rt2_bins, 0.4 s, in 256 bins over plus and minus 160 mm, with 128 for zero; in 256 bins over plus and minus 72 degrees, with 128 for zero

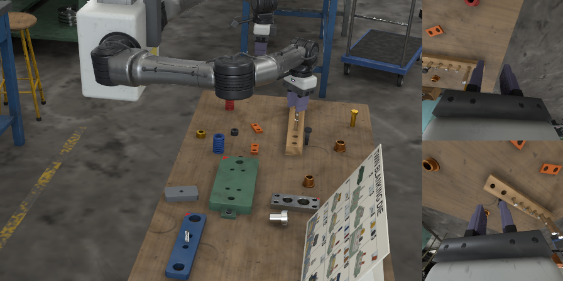R 567 -66 170, 0 0 -100, -67 74 0, 28. L 424 277 208, 0 1 -100, 0 100 1, 34. Base. Camera 547 -1825 1003, -12 87 -49, 99 15 3

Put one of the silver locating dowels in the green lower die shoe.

0 129 178 94 128 128 153 178 128 128 128 128 128 128 164 128 128 128
